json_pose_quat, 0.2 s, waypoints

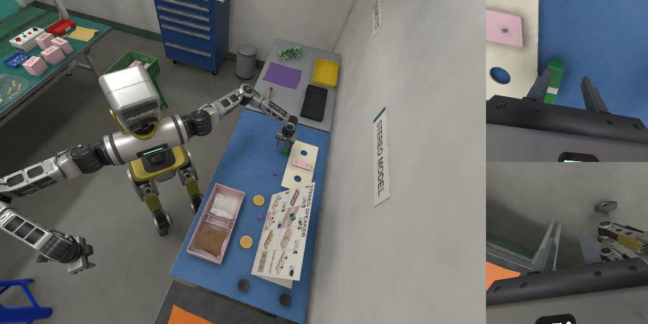R 330 -360 953, 0 0 -100, -100 1 0, 40. L 123 690 851, 0 0 -100, -76 -65 0, 52. Base. Camera 694 29 1932, -44 30 -84, 45 89 8
{"right": {"position": [0.330, -0.360, 0.953], "rotation": [0.001, 0.703, -0.711, 0.000], "gripper": 0.040}, "left": {"position": [0.123, 0.690, 0.851], "rotation": [0.000, 0.910, -0.416, 0.000], "gripper": 0.052}, "base": [0.000, 0.000, 0.000]}

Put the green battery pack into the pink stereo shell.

{"left": {"position": [0.121, 0.711, 0.851], "rotation": [0.000, 0.902, -0.431, 0.000]}}
